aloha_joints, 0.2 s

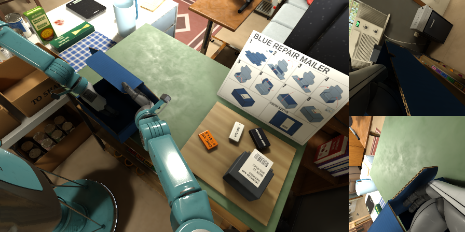R joints 91 56 -110 112 83 -6 143, 504 -81 199, 20 98 9, 48 -2 -88, 60, tips 16 8 124, 22 83 125, 4 83 125. L joints 83 32 -112 101 58 -21 -14, 460 30 17, 38 -6 -92, 6 100 -4, 61, tips 12 -11 124, 19 -88 125, 4 -88 125. Torso joints 335. Base. Camera 244 -395 720, 45 23 -86, 59 -80 9
[1.453, 0.557, -1.952, 1.764, 1.004, -0.373, -0.243, 0.64, 0.012, -0.011, 0.124, 0.019, -0.088, 0.125, 0.004, -0.088, 0.125, 1.595, 0.970, -1.917, 1.960, 1.445, -0.113, 2.493, 0.62, 0.016, 0.008, 0.124, 0.022, 0.083, 0.125, 0.004, 0.083, 0.125, 0.335, 0.000, 0.000, 0.000]

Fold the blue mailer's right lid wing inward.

[1.442, 0.544, -1.965, 1.739, 1.005, -0.384, -0.246, 0.68, 0.016, -0.007, 0.125, 0.021, -0.087, 0.125, 0.004, -0.088, 0.125, 1.508, 0.948, -1.848, 1.896, 1.723, -0.200, 2.290, 0.49, 0.012, 0.014, 0.124, 0.023, 0.086, 0.125, 0.004, 0.083, 0.125, 0.334, 0.000, 0.000, 0.000]
